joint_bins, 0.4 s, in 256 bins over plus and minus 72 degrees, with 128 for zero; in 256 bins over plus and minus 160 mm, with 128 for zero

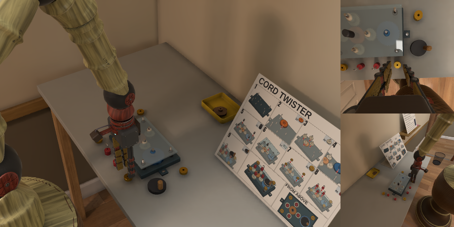R joints -21 3 43 114 1 19 17, 390 140 54, 1 1 -100, 5 -100 -1, 36. Torso joints 247. Base. Camera 42 -740 1034, 38 67 -64, 87 -50 -1

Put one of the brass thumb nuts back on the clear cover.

128 130 129 127 128 126 128 70 128 128 128 128
